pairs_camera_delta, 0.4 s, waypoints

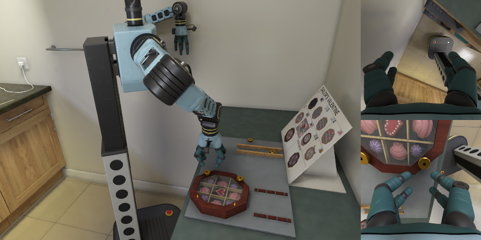R 114 157 973, 6 85 52, -97 -7 24, 36, tips 19 -26 131, 19 26 131, -19 26 131, -19 -26 131. L 6 -397 1447, 4 89 45, 25 42 -87, 106, tips 19 61 131, 19 -61 131, -19 -61 131, -19 61 131. Base. Camera 662, -4 -90 -44

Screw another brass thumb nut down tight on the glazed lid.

R: position x=+78 y=-53 z=+89 rotation rx=-1.5 ry=-27.3 rz=-13.6 grip=-1 thumb thumb_x=+0 thumb_y=+0 thumb_z=+0 index index_x=+0 index_y=+0 index_z=+0 middle middle_x=+0 middle_y=+0 middle_z=+0 ring ring_x=+0 ring_y=+0 ring_z=+0 | L: position x=+1 y=+0 z=+1 rotation rx=-0.1 ry=+0.0 rz=+0.0 grip=+1 thumb thumb_x=+0 thumb_y=+0 thumb_z=+0 index index_x=+0 index_y=+0 index_z=+0 middle middle_x=+0 middle_y=+0 middle_z=+0 ring ring_x=+0 ring_y=+0 ring_z=+0 | base forward=+0 left=+0 turn_left=+0.0
